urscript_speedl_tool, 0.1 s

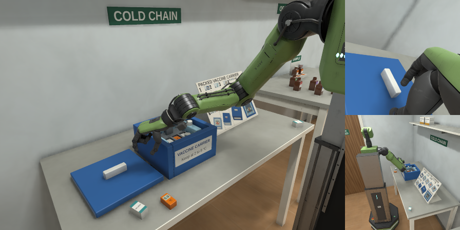R -115 408 658, -26 97 2, -96 -26 7, 26, tips 15 18 124, 15 76 125, 6 43 74, -10 40 65. Base. Camera 548, -1 39 92, 100 4 0

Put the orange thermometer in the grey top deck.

speedl(in_tool([0.089, -0.089, 0.014, 0.38, -0.12, -0.01]), a=5)
rq_move(184)
set_thumb([0.000, 0.000, 0.000])
set_index([0.000, 0.000, 0.000])
set_middle([0.000, 0.000, 0.000])
set_ring([0.000, 0.000, 0.000])
set_base([0.000, 0.000, 0.00])
